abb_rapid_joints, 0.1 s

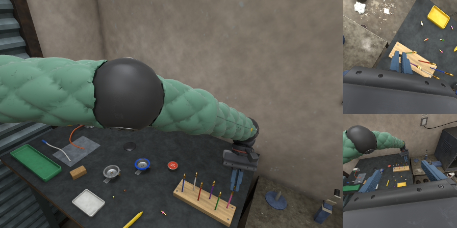R joints 46 47 -24 137 -108 63 11, 637 -121 560, 53 78 -34, 83 -55 5, 110. L joints 97 -14 134 61 78 84 31, 951 260 145, -17 -47 -87, -95 31 2, 7. Torso joints 818. Camera 648 -154 727, 12 83 -54, 99 -11 6
T_ROB_R: MoveAbsJ [46.1,47.4,-23.7,137.2,-107.6,62.7,11.5], vmax, fine, tool0;
T_ROB_R: g_MoveTo 110.0;
T_ROB_L: MoveAbsJ [96.5,-14.3,133.5,60.8,77.6,83.6,30.7], vmax, fine, tool0;
T_ROB_L: g_MoveTo 6.9;
Set_torso [818.1];

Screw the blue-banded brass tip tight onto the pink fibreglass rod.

T_ROB_R: MoveAbsJ [46.1,47.4,-23.7,137.2,-107.7,62.7,11.6], vmax, fine, tool0;
T_ROB_L: MoveAbsJ [92.5,-13.5,130.0,49.6,66.9,91.6,11.3], vmax, fine, tool0;
T_ROB_L: g_MoveTo 0.0;
